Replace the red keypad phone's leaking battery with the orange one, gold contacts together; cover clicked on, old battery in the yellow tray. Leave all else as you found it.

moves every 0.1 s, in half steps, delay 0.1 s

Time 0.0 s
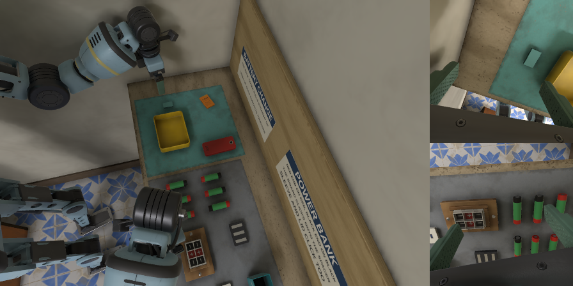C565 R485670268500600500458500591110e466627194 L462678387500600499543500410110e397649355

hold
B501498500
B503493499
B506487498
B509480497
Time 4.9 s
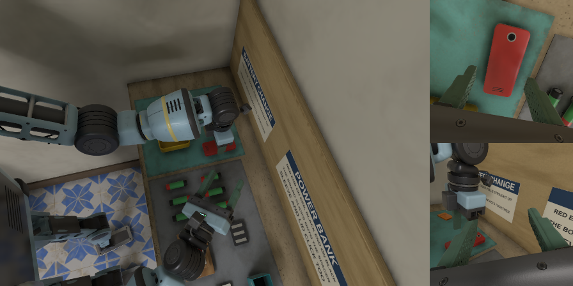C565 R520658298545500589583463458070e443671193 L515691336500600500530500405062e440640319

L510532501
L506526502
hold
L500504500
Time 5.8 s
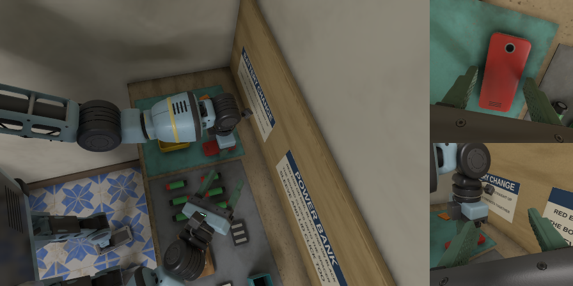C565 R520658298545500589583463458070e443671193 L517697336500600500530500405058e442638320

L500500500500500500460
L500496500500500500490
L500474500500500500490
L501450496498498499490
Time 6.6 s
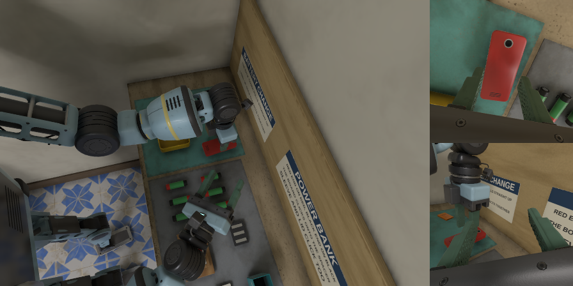C565 R520658298545500589583463458070e444671193 L517684334504600496540495408047e441640317

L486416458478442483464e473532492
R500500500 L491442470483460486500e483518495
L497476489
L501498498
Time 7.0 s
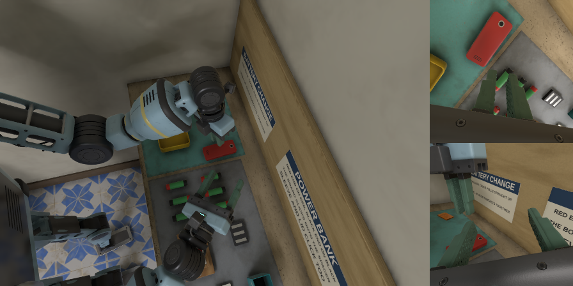C565 R520658298545500589583463458070e444671193 L514668326519597487568477430008e436646315

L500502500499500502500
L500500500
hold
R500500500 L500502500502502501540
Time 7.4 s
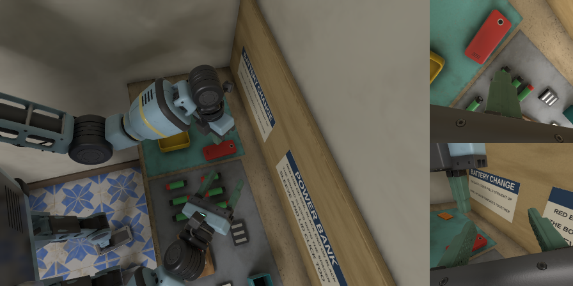C565 R520658298545500589583463458070e444671193 L514668326519597486569477431000e436646315

L501516504505514504540e500498521
L503532511510526509540e502492539
L505548518516538516540e509484543
L506560521520548517533e514478534
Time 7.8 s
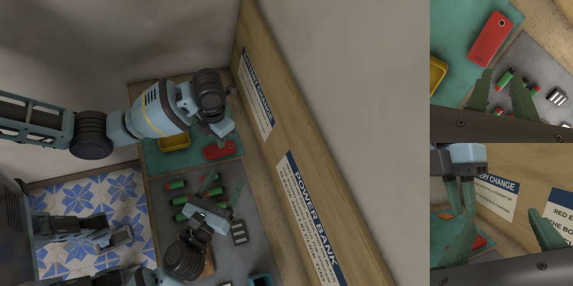C565 R520658298545500589583463458070e444670193 L514671327515598489562482424034e436645319

L504562520516546516500
L505558516513538512500
L501554509508520507500
L501544504
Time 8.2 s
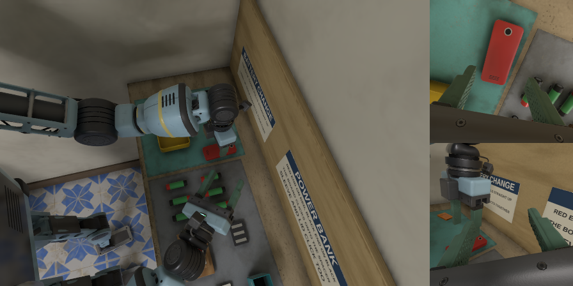C565 R520658298545500589583463458070e444670193 L516686331500600499533499406067e439640324

L499526502
L500508500500500500500
hold
hold
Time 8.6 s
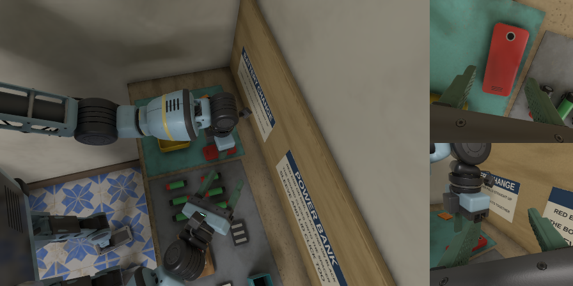C565 R520658298545500589583463458070e444670193 L515690332500600500533500406067e439641324

hold
L508516502500500500496
L513532504
L511534504
L506526502
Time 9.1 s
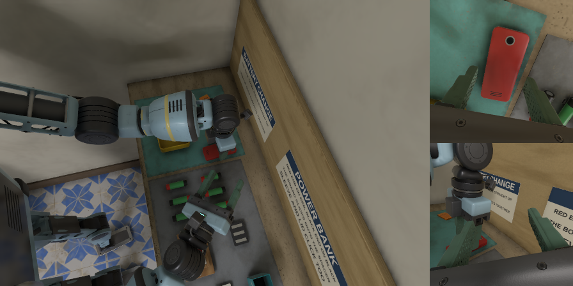C565 R520658298545500589583463458070e444670193 L517695332500600500533500406063e441638324

L500514500
hold
L500500500
hold
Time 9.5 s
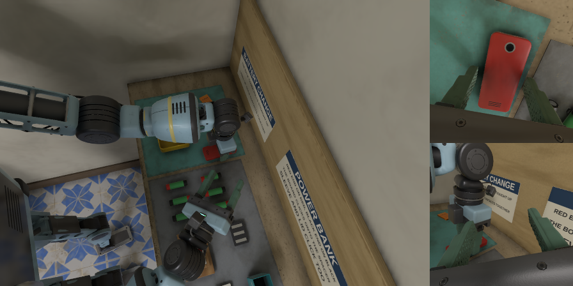C565 R520658298545500589583463458070e444670193 L517697332500600500533500406063e441638324

hold
hold
L500502500
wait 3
L502498501
hold
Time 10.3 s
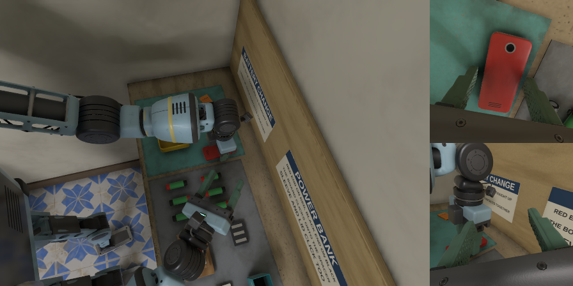C565 R520658298545500589583463458070e444670193 L518698332500600500533500406063e441638324

hold
hold
L498500499500500500460
L500500500500500500460
L500500500500500500460
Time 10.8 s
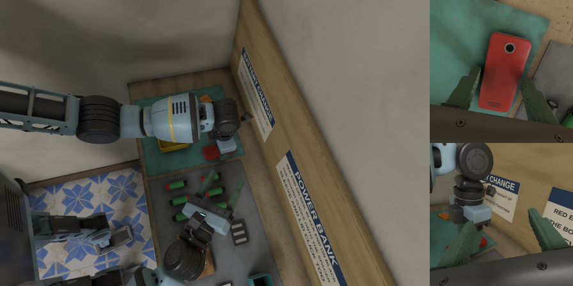C565 R520658298545500589583463458070e444670193 L517697332500600500533500406049e441638324

L500500500500500500490
L500486500500500500490
L500462500500500500490
L497442495497494497500
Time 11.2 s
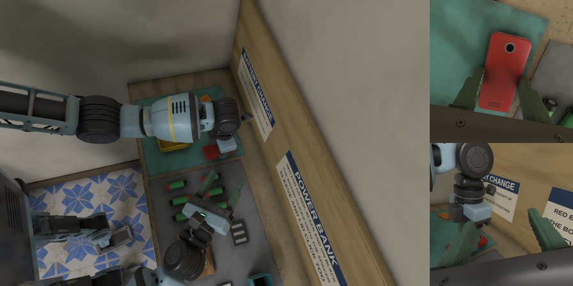C565 R520658298545500589583463458070e444671193 L518695332500600500533500406046e441638324

L493436487494482494500
L491430481487468489500
L490420472482454484500
L486416466479444481500
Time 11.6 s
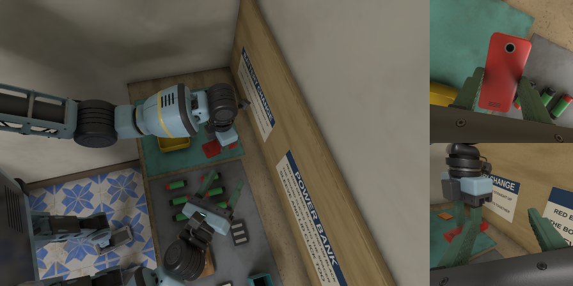C565 R520658298545500589583463458070e444670193 L516681329507600493549491413046e438641323

L484414465479442481500e478530478
L487418467478444483500e480524498
L493424464476444482500e482518505
L499438451482456484500e489510503
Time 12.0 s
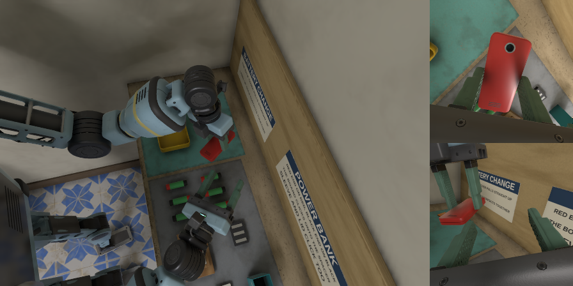C565 R520658298545500589583463458070e444671193 L513663322526595485577470444046e433648319

L505450437490478491500e501496504
L512468424e513488504
L517476421e518482504
L517486428e518482502
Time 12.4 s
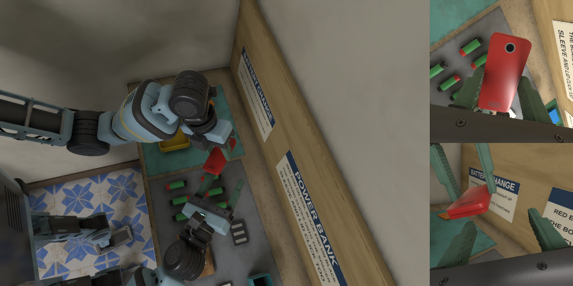C565 R520658298545500589583463458070e444671193 L515653308534593484583462458046e433648320

L512488441e516482503
L508494461e510488503
L505496483e506494502
L501500496
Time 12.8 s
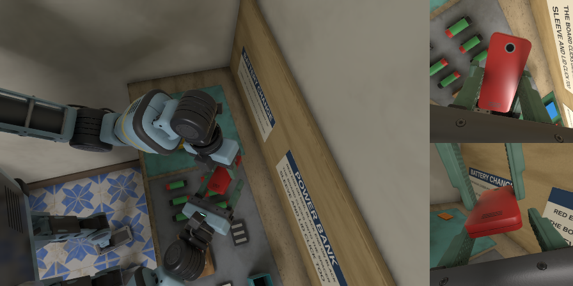C565 R520658298545500589583463458070e444671193 L517651297534593484583462458046e436644320

hold
hold
hold
L495506490500498500500e496500507
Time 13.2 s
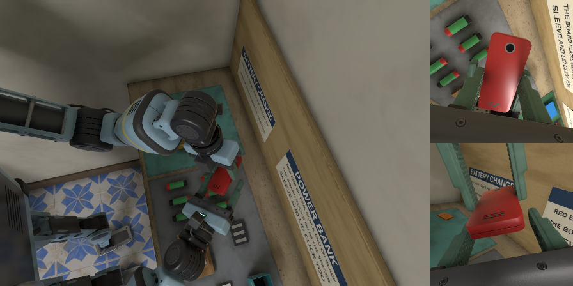C565 R520658298545500589583463458070e444671193 L517651297534593483583462458046e437644320

L492514479e494502511
L493516481500498500500e496504507
L497516489
L502508494
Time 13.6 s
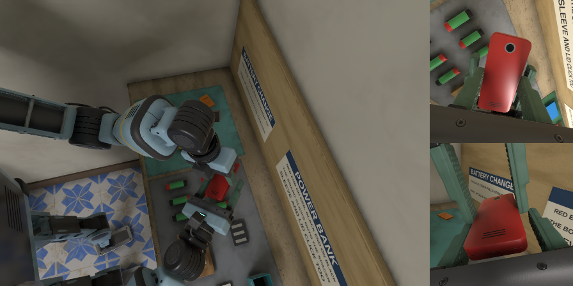C565 R520659298545500589583463458070e444671193 L516654294534593484583463459046e435645322

hold
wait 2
R500500500500500500460
R500500500500500500460
R500500500500500500460
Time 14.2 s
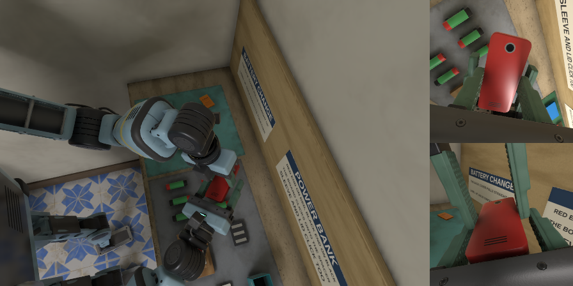C565 R520658298545500589583463458063e444671193 L516655293534593484583462459046e435645321

R500500500500500500460
R500500500500500500490
R500500500500500500490
R500500500500500500490 L497494501
L493486502
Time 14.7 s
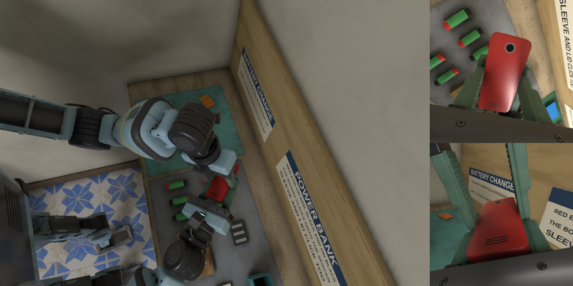C565 R520658298545500589583463458046e444671193 L516655293534593484583462459046e435645321

L491476503
L488470505499500502500e509488511
L490472505e509486518
L492478504e507488519
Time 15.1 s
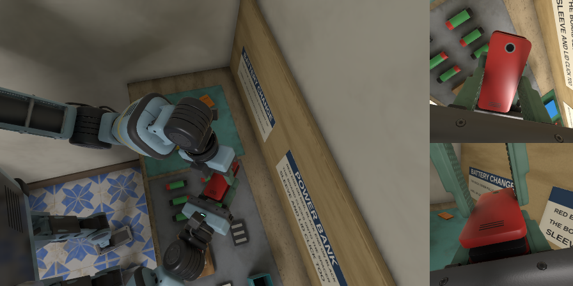C565 R520658298545500589583463458046e444671193 L514650294534593484583462459046e436644322

L493484502e504490514
L497492501e502496507
hold
hold
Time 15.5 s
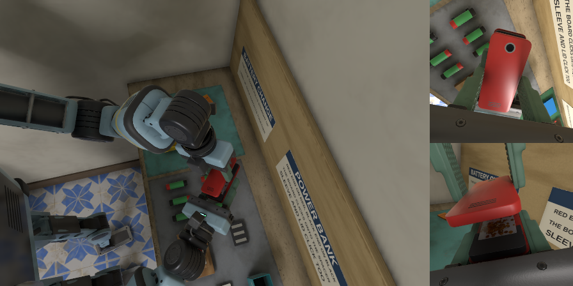C565 R520658298545500589583463458046e444670193 L513647294533593484583463459046e437642325

L500498500
hold
L499500504
L495504523
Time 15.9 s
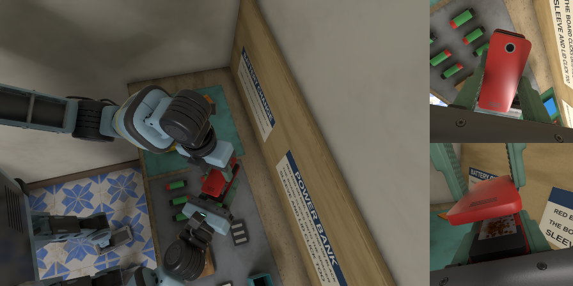C565 R520658298545500589583463458046e444671193 L513647294533593484583463459046e437643325

L489508549
L485514575e474502569
L483520587500502500500e467492597
L487532588503508503500e466490586
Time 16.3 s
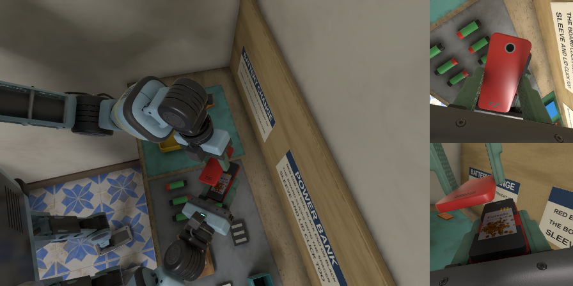C565 R520658298545500589583463458046e444671193 L511649304533593484583463459046e434644333

L495548576506518506500
L506564561513534512500
L511578550518548516500
L517584545520552517500
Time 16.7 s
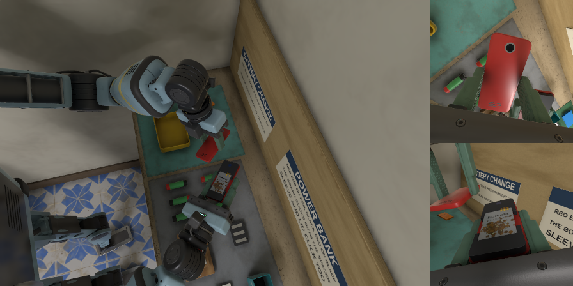C565 R520658298545500589583463458046e444671193 L510659320527595484578469446046e429641346

L520586544520552517500
L520586542520552517500
L521586540519552514500
L516578536517544514500
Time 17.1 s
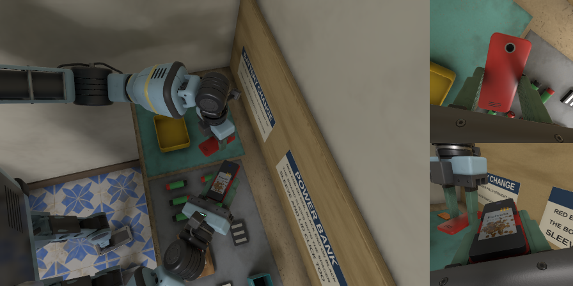C565 R520658298545500589583463458046e444671193 L515680331507599493550490414046e436634345

L512568529513536511500
L507558517509520505500
L504552508504508501500
L502540501
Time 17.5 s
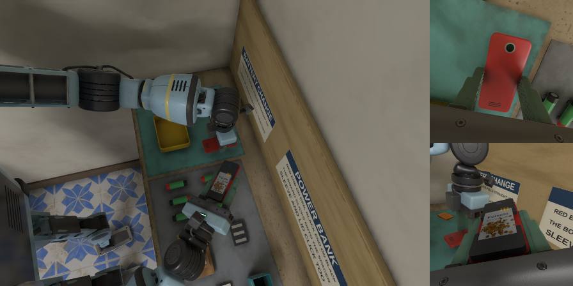C565 R520658298545500589583463458046e444671193 L517693336500600500531500405046e440631341

L500526500
L500512500
hold
L500500500
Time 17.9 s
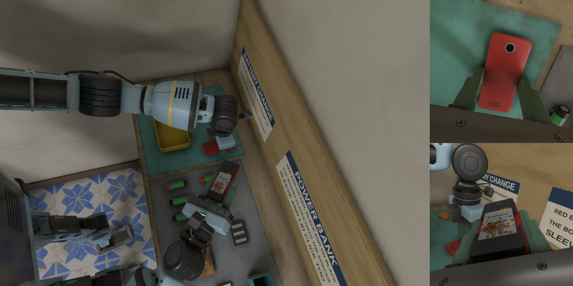C565 R520658298545500589583463458046e444671193 L517699336500600500530500405046e441632338

hold
L500500500500500500510
L500500500
hold
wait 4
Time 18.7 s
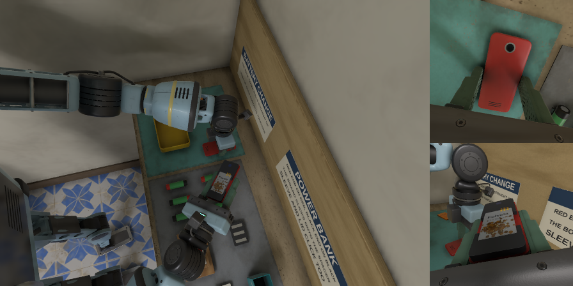C565 R520658298545500589583463458046e444671193 L517699336500600500530500405056e441632338

hold
L500496500
L500474500
L499448497500496500500
L496434486495486496500
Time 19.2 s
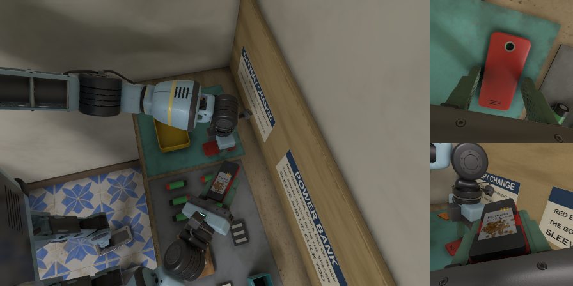C565 R520658298545500589583463458046e444671193 L517697336500600500530500405056e441632339

L490432472488472490500
L482424459483458486500
L478414449480446483500
L479410447479442481500
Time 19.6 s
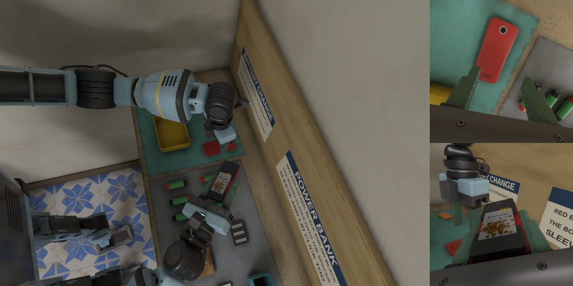C565 R520658298545500589583463458046e444671193 L515682331507600494547491412056e435635345

L480412445479442481500
L482418444477440480500
L489426442478444483500
L496442434485464489500
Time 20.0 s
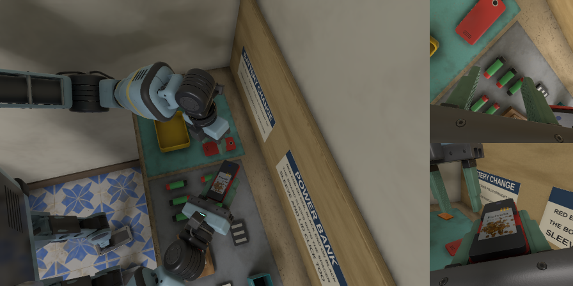C565 R520658298545500589583463458046e444670193 L511663319526595486577470443056e428643344

L505456424493486496500
L513472418498496499500
L516480417
L515488427
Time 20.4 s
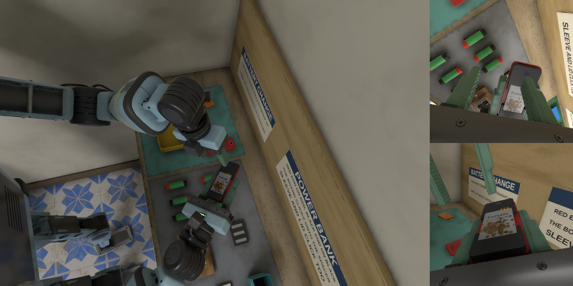C565 R520658298545500589583463458046e444671193 L511652304534593484583463459056e432644335

L511492447
L507496473
L503498490
hold
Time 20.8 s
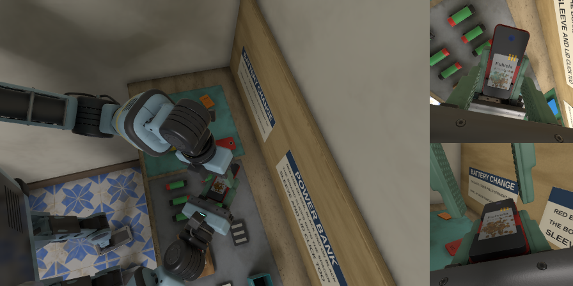C565 R520658298545500589583463458046e444671193 L513650292534593484583463459056e437642328

hold
L503512499500502500487
L507522498
L507524498
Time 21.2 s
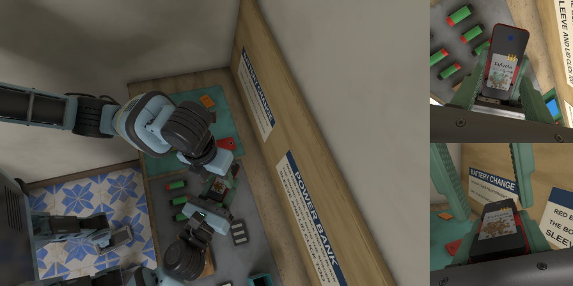C565 R520658298545500589583463458046e444671193 L514653292534593484583463459043e436643328

L507516498
L505510497
hold
hold
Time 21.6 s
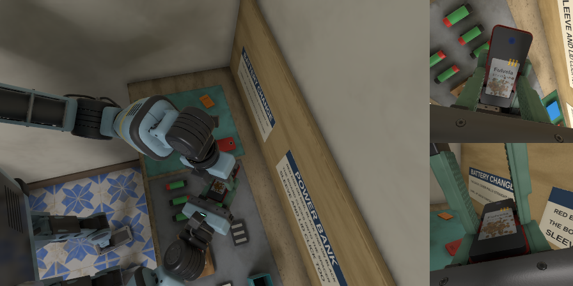C565 R520658298545500589583463458046e444671193 L515655291534593484583463459043e436643327

hold
L499500502500500500460
L499500502500500500460
L500500500500500500465
hold
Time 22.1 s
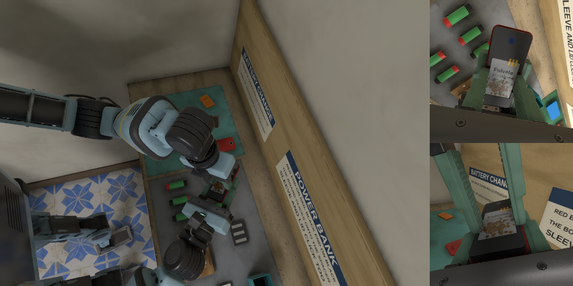C565 R520658298545500589583463458046e444671193 L515655291534593484583463459033e436643327

L497494501
L495486503
L492480504
L491476503
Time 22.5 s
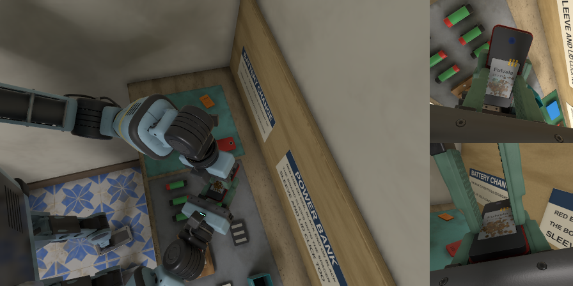C565 R520658298545500589583463458046e443671193 L515654292534593484583463459033e436643327

L491472503
L491474503
L495484503
hold
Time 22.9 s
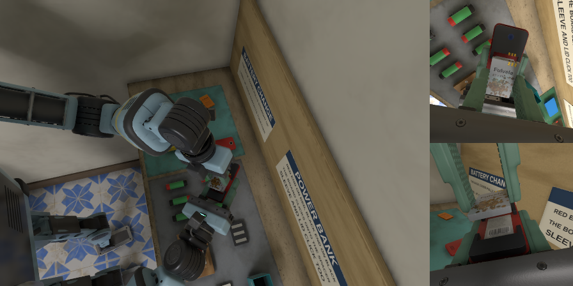C565 R520658298545500589583463458046e444670193 L513649292534593484583463459033e437642328

L500498500
hold
hold
L484506518
L466514540e470514549
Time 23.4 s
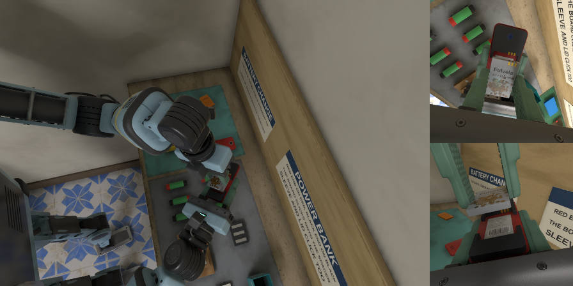C565 R520658298545500589583463458046e444670193 L512649294534593484583463459033e436643329

L453522561e456510587
L447526569e445500606
L443536574501500504500e437500600
L445542575502500507500e437506574
